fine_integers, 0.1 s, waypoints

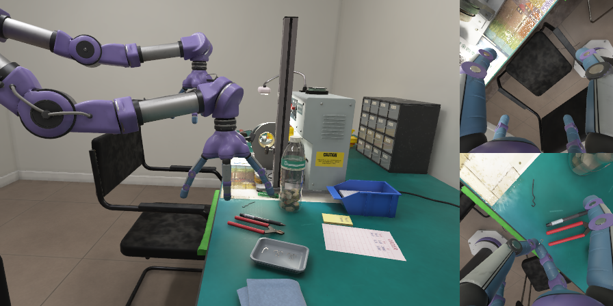R 703 -345 819, 3 -5 -100, -41 -91 3, 0, tips 0 -7 179, 121 0 174, 0 9 179, -121 0 174. L 779 99 976, 0 0 -100, -48 -88 0, 195, tips 0 110 179, 110 0 179, 0 -110 179, -110 0 179. Camera 366 -1048 1140, 42 87 -25, 90 -43 3
70325,-34463,81858,30293,-6519,678,0,0,-658,17872,12137,-1,17420,-31,947,17913,-12146,-2,17426,77881,9927,97597,30451,-7700,13,19540,0,10978,17881,10986,-1,17877,-1,-10986,17877,-10987,1,17877

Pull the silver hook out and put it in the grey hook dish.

70677,-39221,82599,30364,-7025,888,0,0,-170,17577,12281,0,17402,-18,123,17467,-12270,-2,17412,77854,9947,97600,30454,-7698,1,19540,0,10979,17881,10987,-1,17877,-1,-10987,17877,-10987,1,17877
